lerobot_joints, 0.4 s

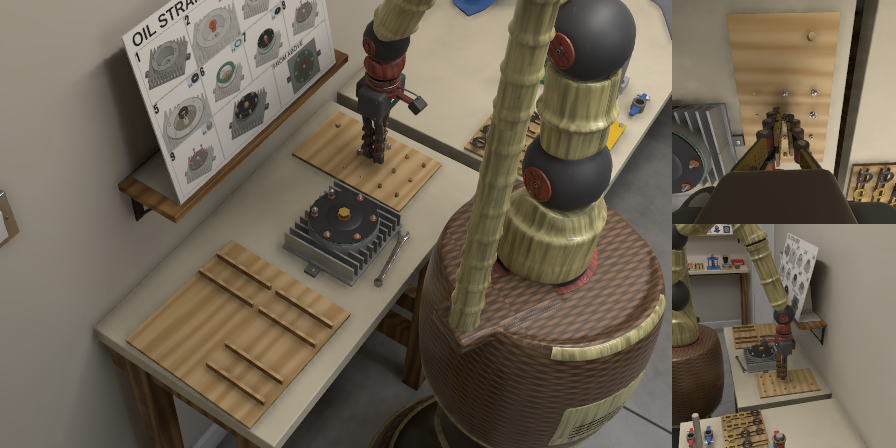R joints -7 7 48 103 0 22 -21, 464 55 45, 1 0 -100, 47 -88 0, 6. Torso joints 262. Camera -601 755 1329, 56 -32 -77, -47 -88 3
{"j1.pos": -7.1, "j2.pos": 6.9, "j3.pos": 47.9, "j4.pos": 102.7, "j5.pos": -0.1, "j6.pos": 22.0, "j7.pos": -20.6, "grip.pos": 5, "t1.pos": 262.4}

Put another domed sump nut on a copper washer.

{"j1.pos": -15.1, "j2.pos": -1.5, "j3.pos": 45.6, "j4.pos": 109.6, "j5.pos": 0.0, "j6.pos": 25.9, "j7.pos": -30.0, "grip.pos": 0, "t1.pos": 262.4}
